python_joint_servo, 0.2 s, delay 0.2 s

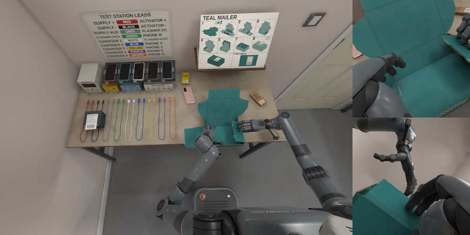R joints 28 25 -15 59 114 -83 -98, 549 -103 901, 1 71 -71, -2 71 71, 49, tips 17 15 124, 26 78 125, 6 81 125, -15 79 121. L joints 4 34 -31 122 26 -71 49, 475 101 939, -18 -35 -92, -98 7 17, 96, tips 17 37 107, 32 -130 106, 6 -131 108, -21 -131 104. Torso joints 770. Base. Camera 191 300 1940, 41 2 -91, -2 -100 -3
right.servo_j([0.487, 0.443, -0.259, 1.024, 1.990, -1.449, -1.707])
right.gripper.move(0.049)
right.move_thumb(0.017, 0.015, 0.124)
right.move_index(0.026, 0.078, 0.125)
right.move_middle(0.006, 0.081, 0.125)
right.move_ring(-0.015, 0.079, 0.121)
left.servo_j([0.061, 0.591, -0.548, 2.136, 0.461, -1.242, 0.862])
left.gripper.move(0.096)
left.move_thumb(0.017, 0.037, 0.107)
left.move_index(0.032, -0.130, 0.106)
left.move_middle(0.006, -0.131, 0.108)
left.move_ring(-0.021, -0.131, 0.104)
torso.move(0.770)
base.move(0.000, 0.000, 0.000)

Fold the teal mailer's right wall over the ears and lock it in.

right.servo_j([0.490, 0.443, -0.262, 1.019, 1.986, -1.448, -1.708])
right.gripper.move(0.048)
right.move_middle(0.006, 0.079, 0.125)
right.move_ring(-0.016, 0.079, 0.121)
left.servo_j([-0.182, 0.639, -0.389, 2.147, 0.572, -0.822, 0.699])
left.move_thumb(0.017, 0.036, 0.107)
left.move_index(0.032, -0.130, 0.107)
